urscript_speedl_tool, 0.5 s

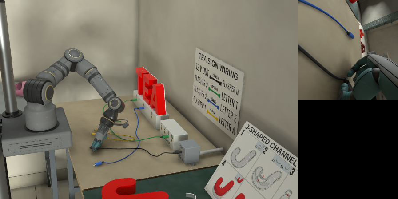R -219 836 1477, -32 94 11, -34 0 -94, 9, tips 14 24 91, 14 55 92, 5 37 62. Base. Camera 839, 1 37 93, 100 -2 0

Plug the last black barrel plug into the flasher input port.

speedl(in_tool([0.000, 0.000, 0.001, 0.00, 0.00, 0.00]), a=5)
rq_move(246)
set_thumb([0.002, 0.008, 0.000])
set_index([0.003, -0.012, -0.001])
set_middle([0.000, 0.000, 0.000])
set_base([0.000, 0.000, 0.000])
